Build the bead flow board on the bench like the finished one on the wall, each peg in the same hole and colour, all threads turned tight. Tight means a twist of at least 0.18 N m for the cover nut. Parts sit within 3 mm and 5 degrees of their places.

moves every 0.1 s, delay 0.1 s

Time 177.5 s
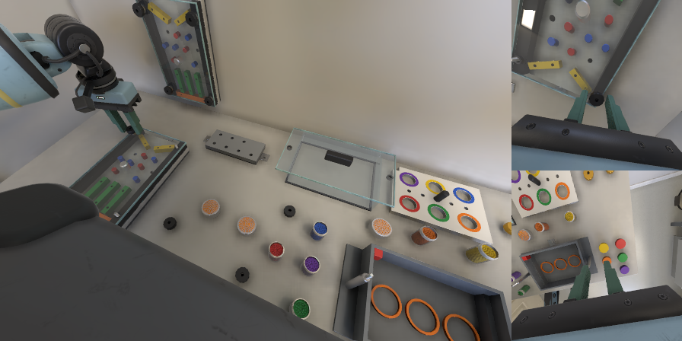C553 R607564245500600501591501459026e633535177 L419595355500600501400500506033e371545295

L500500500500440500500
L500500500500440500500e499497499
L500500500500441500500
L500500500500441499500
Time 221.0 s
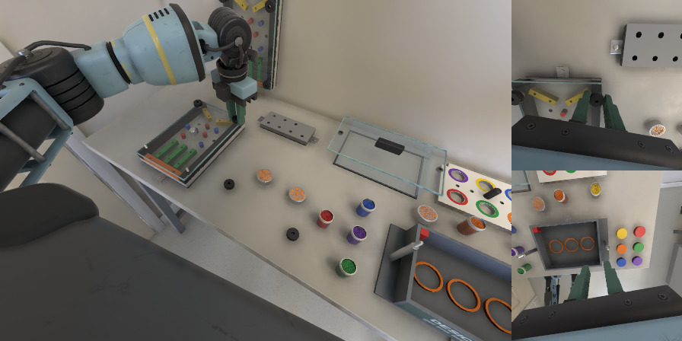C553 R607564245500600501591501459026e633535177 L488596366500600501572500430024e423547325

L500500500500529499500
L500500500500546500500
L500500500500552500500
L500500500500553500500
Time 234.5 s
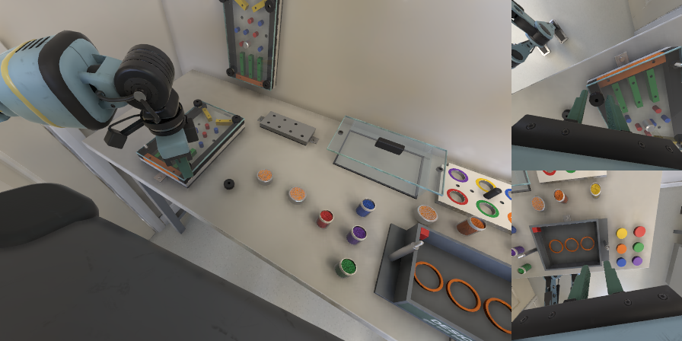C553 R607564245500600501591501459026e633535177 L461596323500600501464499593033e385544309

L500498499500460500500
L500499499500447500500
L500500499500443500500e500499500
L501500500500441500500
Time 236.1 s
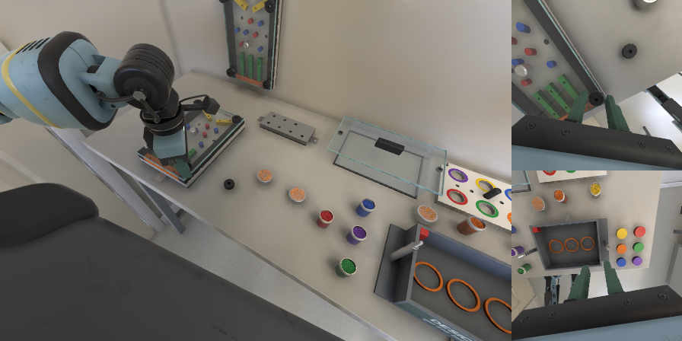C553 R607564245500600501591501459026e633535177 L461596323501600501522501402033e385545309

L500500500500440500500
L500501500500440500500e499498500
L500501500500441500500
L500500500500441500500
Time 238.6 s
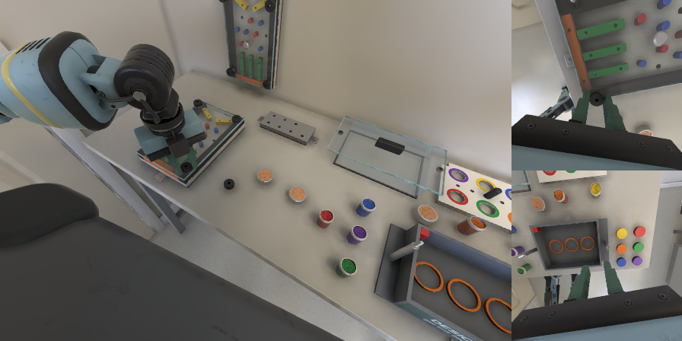C553 R607564245500600501591501459026e633535177 L461596323500600501590499544025e385545309

L500500500500560500500e500498500
L500500500500560500500
L500500500500560500500
L500500500500559501500
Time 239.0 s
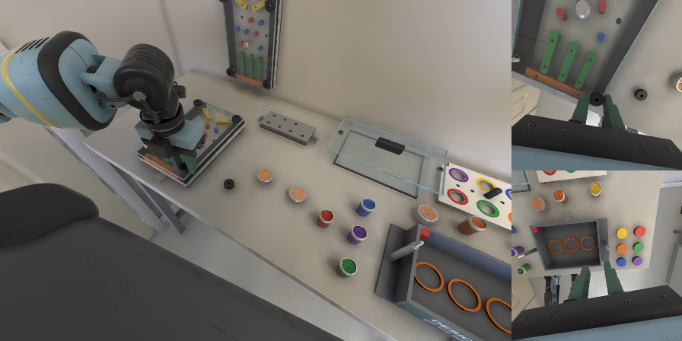C553 R607564245500600501591501459026e633535177 L461596323500600501591500459025e385544309

L500500500500559501500e501498501
L500500500500560500500
L500500500500560500500
L500500500500560500500
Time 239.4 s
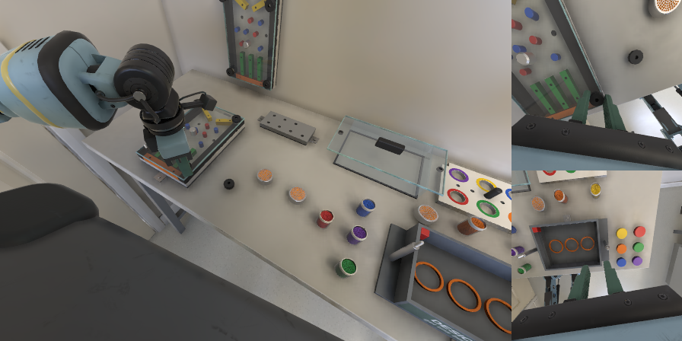C553 R607564245500600501591501459026e633535177 L461596323500600501526501404025e385544309

L500500500500560500500e500496500
L500500500500560500500
L500500500500559500500
L500500499500559500500
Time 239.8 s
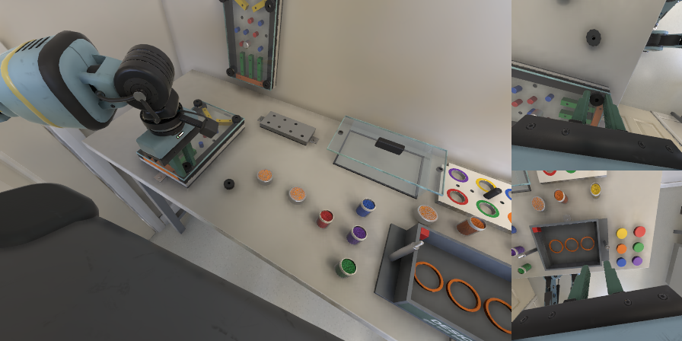C553 R607564245500600501591501459026e633535177 L461596323501600501442501418025e385544309

L500500499500560501500
L500500499500560501500e501498501
L500500499500560500500
L500500499500560500500
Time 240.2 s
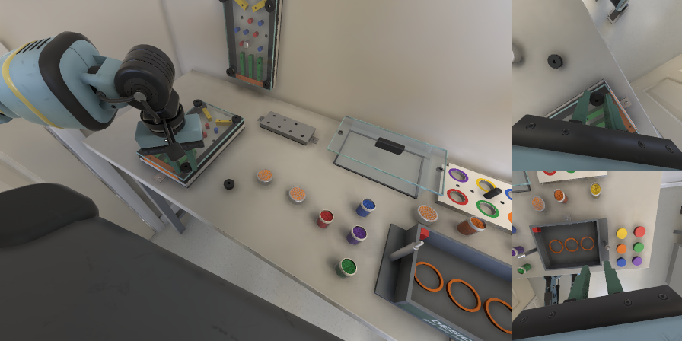C553 R607564245500600501591501459026e633535177 L461596323500600501400500492025e385544309

L500500499500560500500
L500500499500560501500e501498501
L500500499500559501500
L500500499500544501500
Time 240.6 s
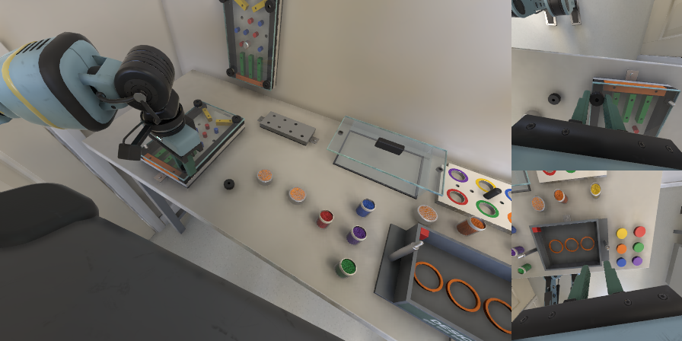C553 R607564245500600501591501459026e633535177 L461596323500600501430499572025e385544309

L500500499500521500500
hold
hold
L500500499500500501510
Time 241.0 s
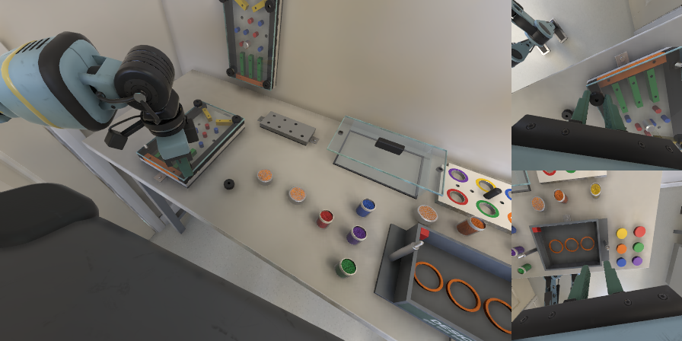C553 R607564245500600501591501459026e633535177 L461596323501600501464499593025e385544309

L500500499500500501508
L500500500
hold
hold
L500500500500484499500
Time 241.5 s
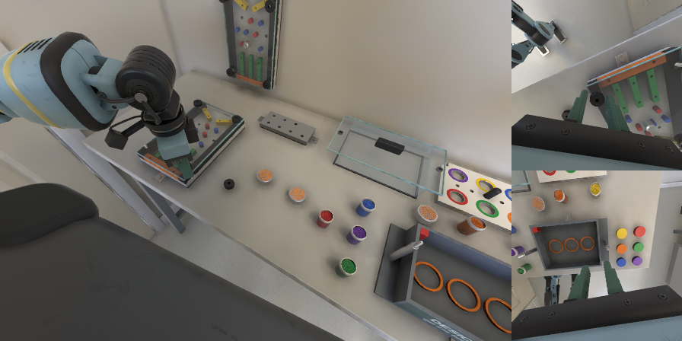C553 R607564245500600501591501459026e633535177 L461596323500600501464499593033e386544310

L500500500500461499500
L500500500500446500500e499499500
L500500500500441500500
L500500500500440500500
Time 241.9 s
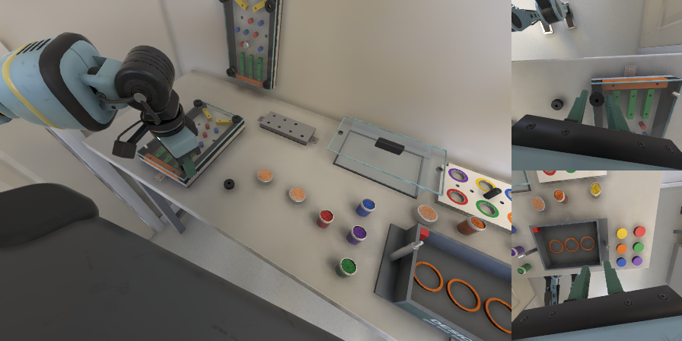C553 R607564245500600501591501459026e633535177 L461596323500600501425499567033e385544309

L500500500500440500500e499500500
L500500500500441500500
L500500500500441499500
L500500500500440499500e499500499
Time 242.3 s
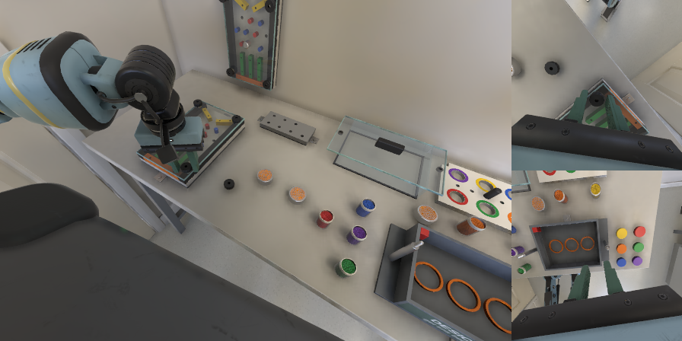C553 R607564245500600501591501459026e633535177 L461596323500600501401500485033e386544309

L500500500500440500500
L500500500500440500500
L500500500500441500500e500499500
L500500500500441500500
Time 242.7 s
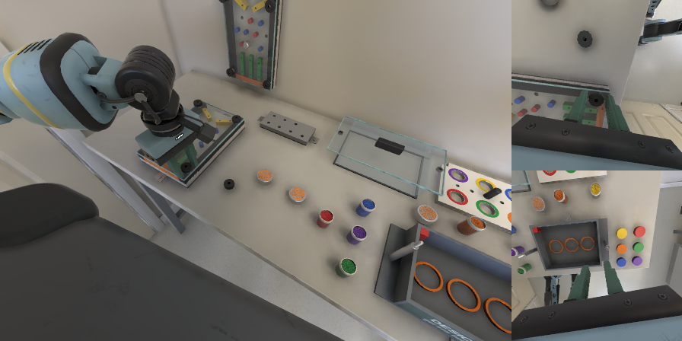C553 R607564245500600501591501459026e633535177 L461596323500600501439501420033e385545309

L500500500500440500500
L500500500500440500500
L500500500500441500500e499498500
L500500500501441500500
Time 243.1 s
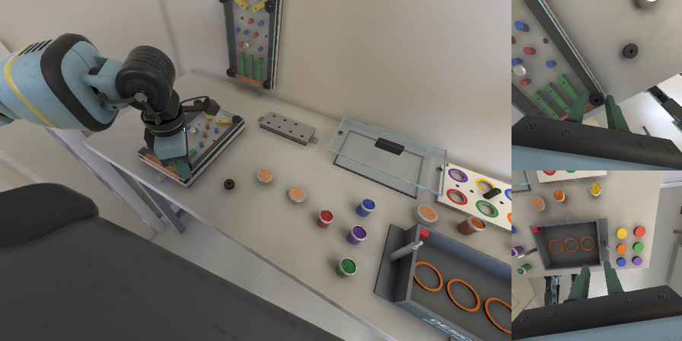C553 R607564245500600501591501459026e633535177 L461596323500600501523501403033e385545309

L500500500501440500500
L500500500500440500500
L500500500500441500500e499500500
L500500500500441500500
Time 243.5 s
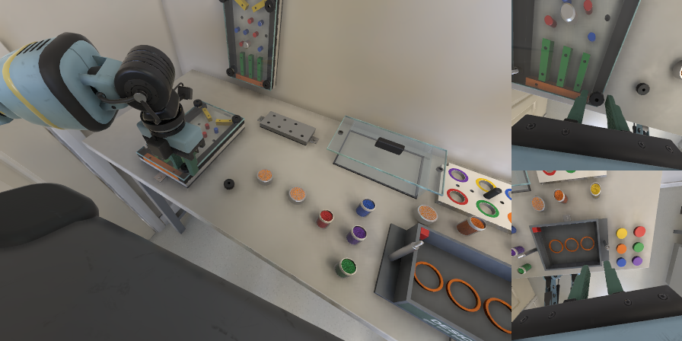C553 R607564245500600501591501459026e633535177 L461596323500600501594500465033e385545309

L500500500500440500500
L500500500500440500500e499499500
L500500500500440500500
L500500500500440500500
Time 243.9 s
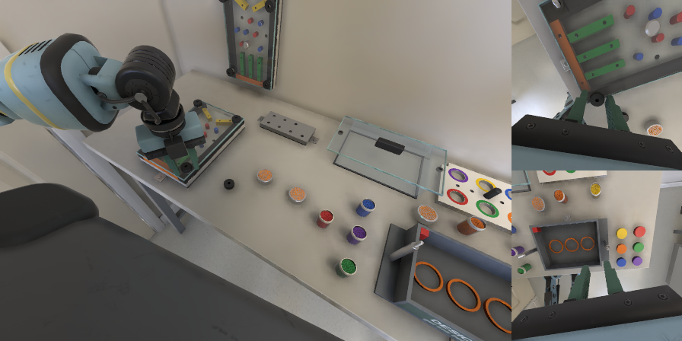C553 R607564245500600501591501459026e633535177 L461596323500600501587500550033e386545309

L500501500500441500500
L500500500500456500500
L500499500500479500500e499496500
L500500500
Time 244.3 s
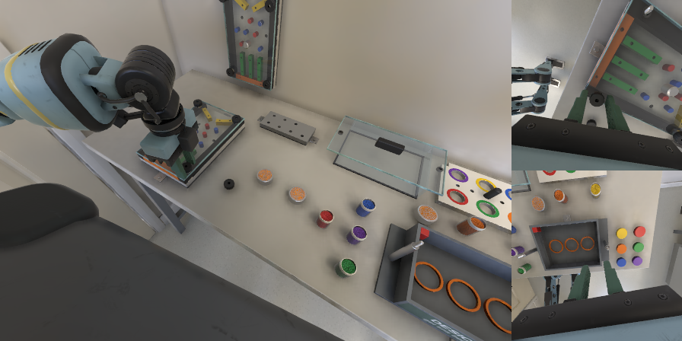C553 R607564245500600501591501459026e633535177 L461596323500600501530499595033e386546309

hold
L500500500500501500483
hold
L500500500500500500500
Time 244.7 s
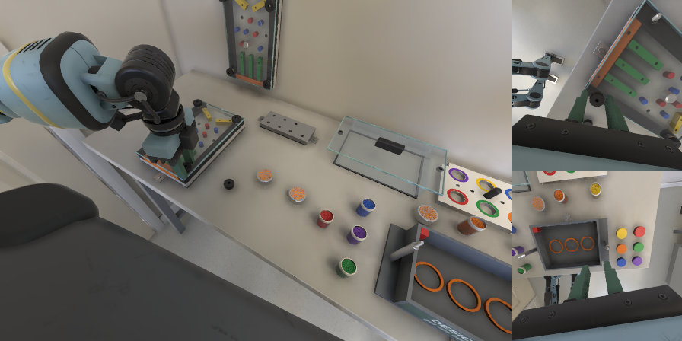C553 R607564245500600501591501459026e633535177 L461596323500600501521499598032e386545309

hold
hold
L500500500500515500500
L500500499500539500500
L500500499500555500500
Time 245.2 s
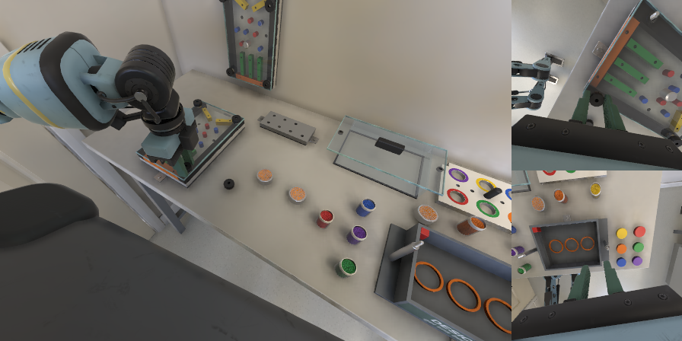C553 R607564245500600501591501459026e633535177 L461596323500600501523499597024e385545309

L500500499500559500500
L500500499500559500500e501499500
L500500499500559500500
L500500499500560500500
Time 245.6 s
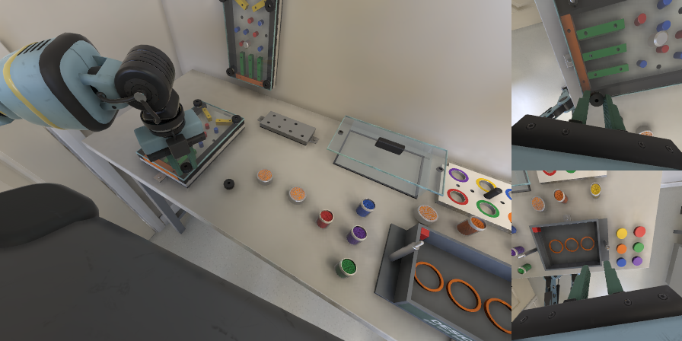C553 R607564245500600501591501459026e633535177 L461596323500600501590499544024e385545309

L500500499500560500500e500498500
L500500499500560500500
L500500499500560500500
L500500499500560501500
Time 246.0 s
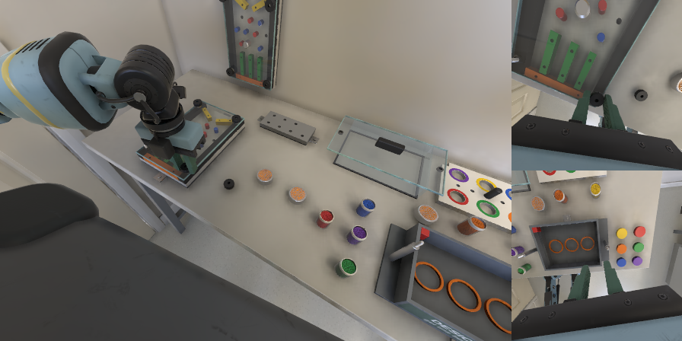C553 R607564245500600501591501459026e633535177 L461596323500600501591500459024e385544309

L500500499500560501500e501497501
L500500499500560501500
L500500499500559501500
L500500500500559501500
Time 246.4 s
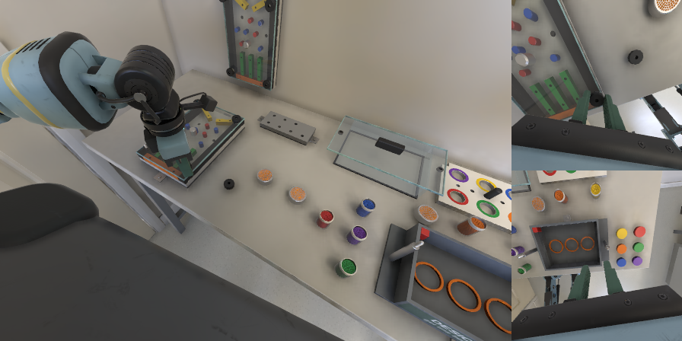C553 R607564245500600501591501459026e633535177 L461596323500600501526501403024e385544309

L500500500500560500500e500498500
L500500500500560500500
L500500500500560500500
L500500500500560500500
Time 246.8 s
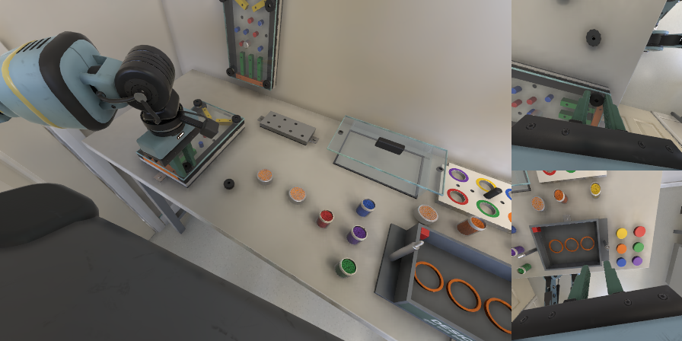C553 R607564245500600501591501459026e633535177 L461596323500600501442501418024e385544309

L500500500500560500500e500498500
L500500500500559500500
L500500500500559501500
L500500500500560501500
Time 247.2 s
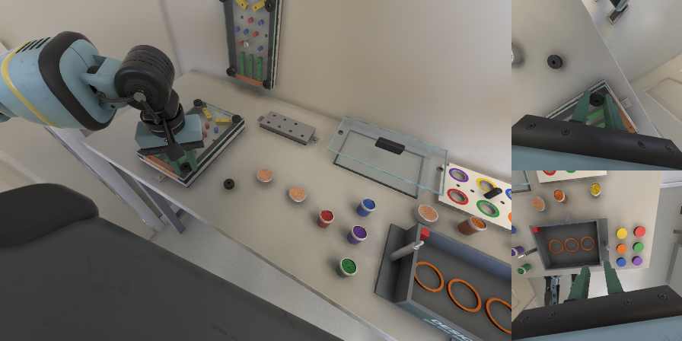C553 R607564245500600501591501459026e633535177 L461596323501600501400501492024e385544309

L500500500500560500500e500497500
L500500500500560500500
L500500500500559501500
L500500500500544501500
